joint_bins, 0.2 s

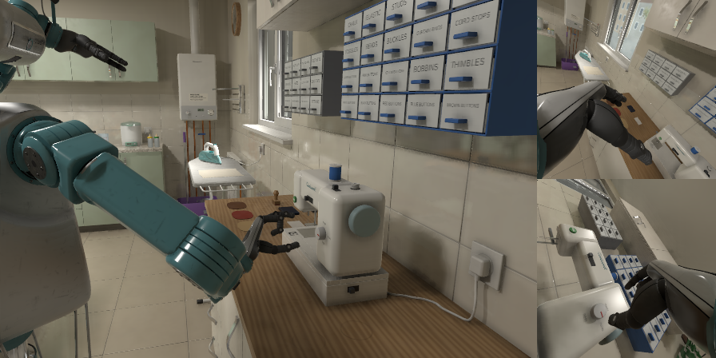R joints 16 66 -58 104 -79 -87 91, 462 -462 185, 70 -71 0, 39 38 84, 38, tips 15 11 124, 15 84 125, 7 43 70. L joints 131 38 -63 122 -99 90 -35, 381 43 601, 40 -79 -47, -87 -49 8, 96, tips 15 12 123, 21 -106 124, 4 -106 125. Torso joints 373. Camera -305 -847 503, 84 50 -21, 51 -86 0

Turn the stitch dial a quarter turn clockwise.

124 132 128 144 128 122 118 115 128 128 128 128 128 128 128 128 129 128 128 128 128 128 128 128 255 128 128 128 128 128 128 128 128 128 128
